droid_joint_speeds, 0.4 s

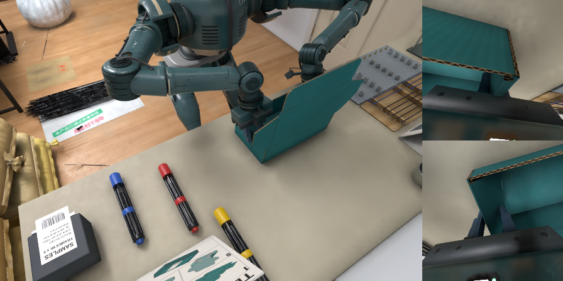R joints 100 36 -99 108 -92 76 -108, 463 -103 59, 19 9 -98, -1 100 9, 33. L joints 96 43 -103 118 -112 76 -101, 461 152 21, 37 2 -93, -1 100 2, 10. Torso joints 191. Base. Camera 819 -448 666, -53 29 -80, 50 87 -1

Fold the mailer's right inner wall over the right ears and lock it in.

[-0.03, 0.00, -0.24, 0.30, -0.70, -0.05, 0.42, 0.86, 0.00, 0.00, 0.00, 0.00, 0.00, 0.00, 0.00, 0.93, 0.000, 0.000, 0.000, 0.000]
